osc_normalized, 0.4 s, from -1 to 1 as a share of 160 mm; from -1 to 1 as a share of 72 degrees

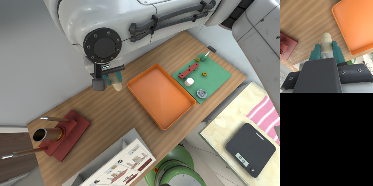R 691 219 260, 0 0 -100, 2 -100 0, 32. Base. Head -17 69. Camera 496 179 569, 35 -11 -93, -30 -96 0

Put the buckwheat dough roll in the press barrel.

[-0.136, 0.577, 0.118, -0.002, 0.001, 0.000, 0.33, 0.000, 0.000, 0.000, 0.000, 0.000]
